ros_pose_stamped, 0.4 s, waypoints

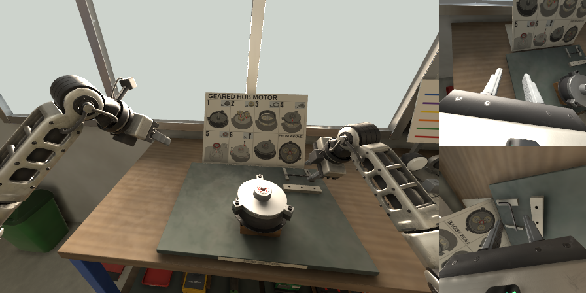R 617 -249 78, 49 11 -86, -87 0 -50, 45. L 536 218 215, 65 -28 -71, -39 -92 0, 44. Base. Camera 130 9 441, 86 8 -51, 10 -100 0
right_pose: {position: {x: 0.6166, y: -0.2489, z: 0.0776}, orientation: {x: -0.692, y: 0.672, z: -0.142, w: 0.221}}
right_gripper: {position: 0.0446}
left_pose: {position: {x: 0.5364, y: 0.2182, z: 0.2148}, orientation: {x: 0.905, y: -0.184, z: 0.376, w: 0.076}}
left_gripper: {position: 0.0438}
base: {forward: 0.0000, left: 0.0000, turn_left: 0.000}

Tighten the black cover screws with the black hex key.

right_pose: {position: {x: 0.5784, y: -0.2576, z: 0.1452}, orientation: {x: -0.693, y: 0.672, z: -0.141, w: 0.220}}
left_pose: {position: {x: 0.5363, y: 0.2182, z: 0.2148}, orientation: {x: 0.905, y: -0.184, z: 0.376, w: 0.076}}
base: {forward: -0.0001, left: 0.0000, turn_left: 0.000}
